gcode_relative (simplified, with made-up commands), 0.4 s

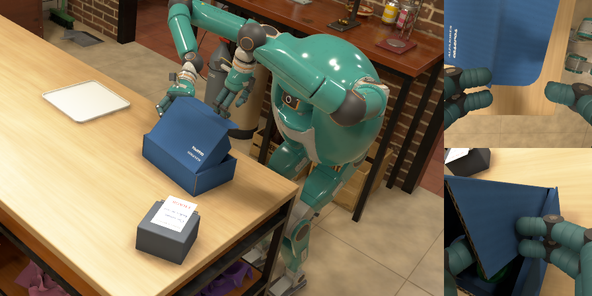R 593 -105 901, 71 53 -46, 45 -85 -28, 3, tips 0 -13 131, 12 7 130, -12 7 131. L 536 80 1023, -6 -17 -98, -97 -20 10, 45, tips 0 32 130, 12 -30 131, -12 -30 131. Base. Camera 1459 955 1716, -61 -58 -54, -75 64 15

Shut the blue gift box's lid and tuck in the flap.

T1 G91 G1 X0.0 Y0.0 Z0.0 A0.0 B0.0 C0.0 S0.0
T2 G91 G1 X14.1 Y-66.2 Z-28.2 A8.3 B-0.1 C-8.0 S45.4
